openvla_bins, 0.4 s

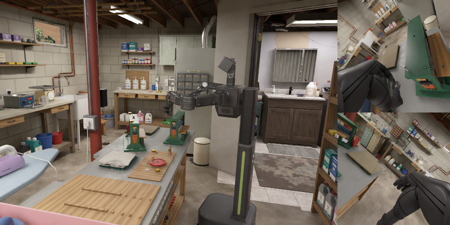R 255 -137 2491, -20 97 15, -97 -22 12, 80, tips 13 -7 104, 17 86 105, 3 85 105, -11 86 102, -23 85 87. L 2 25 1904, -1 98 21, 37 20 -91, 8, tips 14 -24 90, 15 -52 92, 5 -38 54, -8 -35 48, -18 -34 44. Base. Camera 667, 2 -98 -20

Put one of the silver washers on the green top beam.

128 128 128 128 128 128 255 128 128 128 128 128 128 128 128 128 128 128 128 128 128 128 138 128 152 127 138 130 0 128 128 128 128 128 128 128 128 128 128 128 128 128 128 128 128 128 128
